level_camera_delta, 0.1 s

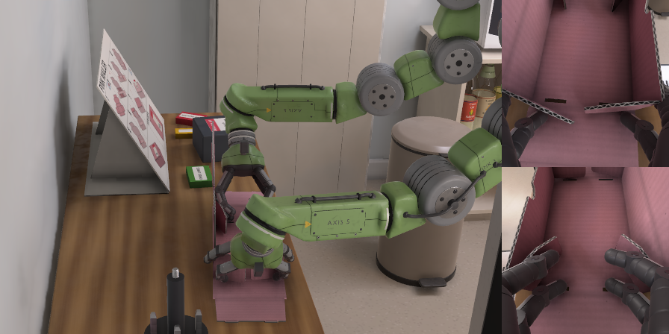R 15 833 1452, 6 71 -70, -100 1 -8, 46, tips 18 -34 145, 18 28 143, -18 30 145, -18 -29 144. L 28 838 1255, -7 78 63, 99 0 10, 126, tips 18 77 146, 18 -80 144, -18 -51 146, -18 48 146. Base. Camera 866, 1 45 90, 100 -3 0

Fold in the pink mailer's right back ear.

R499501488500502501509t500497500i500508502m500506500r500494500 L504514505500500499500t505501499i500508503m500506499r500505501 B500500500
